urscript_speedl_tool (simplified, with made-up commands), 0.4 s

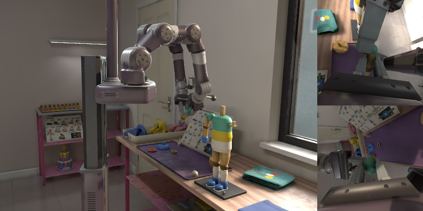R 186 266 1576, -16 63 76, 30 76 -57, 34. L 154 292 1602, 7 76 -65, -96 -11 -24, 24. Base. Camera 606, 0 15 99, 100 -1 0

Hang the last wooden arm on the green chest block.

right: speedl(in_tool([0.000, 0.000, 0.000, 0.00, 0.00, 0.00]), a=5)
right: rq_move(255)
left: speedl(in_tool([0.000, 0.001, 0.000, 0.00, 0.00, 0.00]), a=5)
left: rq_move(150)
set_base([0.000, 0.000, 0.000])
